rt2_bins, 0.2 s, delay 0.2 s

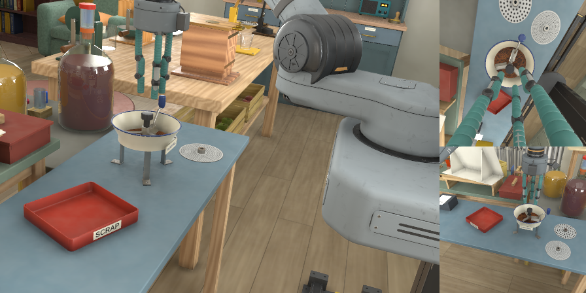R 582 -281 208, -1 1 -100, -46 -89 0, 41. Camera 168 738 550, 21 -90 -39, -95 -28 12

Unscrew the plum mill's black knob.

0 128 128 128 128 128 128 173
